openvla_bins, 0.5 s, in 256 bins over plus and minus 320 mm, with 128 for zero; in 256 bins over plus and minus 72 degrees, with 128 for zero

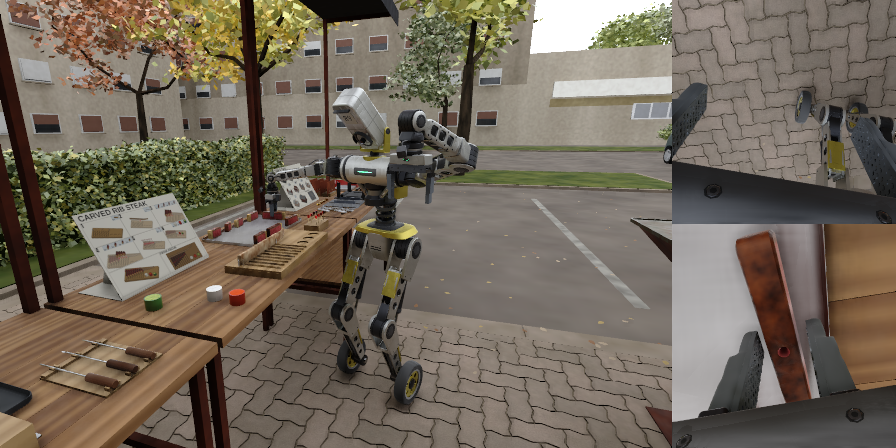R -362 -61 2117, 1 97 26, 25 -25 93, 34. L 210 -78 1046, 1 97 26, -76 -16 63, 110. Base. Camera 518, -1 -97 -26

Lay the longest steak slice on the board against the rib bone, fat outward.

128 128 128 128 128 128 50 128 128 128 128 128 128 255 128 128 128
